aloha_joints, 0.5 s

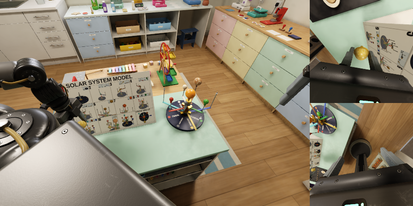R joints 156 9 -133 109 -41 52 -172, 441 -120 471, 0 0 -100, 0 -100 0, 110. L joints 83 112 -100 130 -69 0 39, 197 532 141, 7 -17 -98, 92 40 0, 42. Torso joints 748. Base. Head 36 48. Camera 114 47 682, 54 39 -74, 59 -81 0
[1.455, 1.963, -1.740, 2.273, -1.212, -0.003, 0.688, 0.38, 2.720, 0.165, -2.329, 1.906, -0.718, 0.914, -3.010, 1.00, 0.748, 0.000, 0.000, 0.000, 0.629, 0.839]

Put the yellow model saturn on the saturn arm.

[1.485, 1.508, -1.668, 2.327, -1.274, -0.074, 1.202, 0.29, 2.720, 0.167, -2.329, 1.907, -0.718, 0.914, -3.010, 1.00, 0.748, 0.000, 0.000, 0.000, 0.628, 0.838]
